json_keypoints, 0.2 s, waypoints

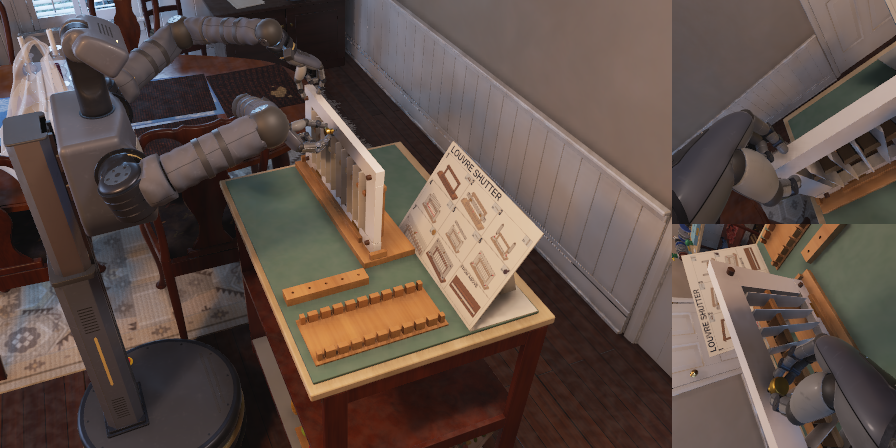R 604 -16 289, 100 -2 -3, -3 -64 -76, 17, tips 14 32 124, 24 63 125, 6 64 125, -10 43 56, -22 42 51. L 636 163 319, 2 0 -100, -100 0 -2, 18, tips 15 -23 124, 15 -69 125, 6 -43 74, -10 -40 66, -21 -39 59. Base. Camera 47 -1435 1191, 30 72 -63, 92 -39 -1
{"right": {"points": [484.3, -13.9, 292.5, 604.8, -3.9, 303.3, 603.7, -27.7, 275.1], "thumb": [14.3, 31.5, 124.1], "index": [23.8, 63.4, 125.1], "middle": [5.8, 63.5, 125.0], "ring": [-9.8, 42.6, 56.1], "little": [-21.8, 41.5, 51.2]}, "left": {"points": [633.0, 163.2, 438.6, 616.9, 163.0, 318.1, 655.0, 163.1, 319.1], "thumb": [15.2, -23.3, 124.4], "index": [15.2, -69.3, 124.9], "middle": [6.1, -43.4, 74.5], "ring": [-10.0, -40.3, 65.9], "little": [-21.5, -39.1, 59.4]}, "base": [0.0, 0.0, 0.000]}

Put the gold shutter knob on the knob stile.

{"right": {"points": [486.6, -13.8, 292.1, 606.9, -8.5, 296.7, 606.2, -22.6, 280.1], "thumb": [16.3, 46.7, 119.1], "index": [22.6, 53.8, 122.1], "middle": [5.8, 57.3, 122.8], "ring": [-9.9, 42.4, 56.0], "little": [-21.4, 41.5, 51.2]}, "left": {"points": [635.9, 163.3, 429.0, 616.3, 163.7, 308.9, 656.0, 163.8, 309.0], "thumb": [15.3, -23.6, 124.8], "index": [15.2, -72.3, 125.9], "middle": [6.1, -43.6, 73.9], "ring": [-10.0, -40.3, 66.0], "little": [-21.2, -39.1, 59.5]}}
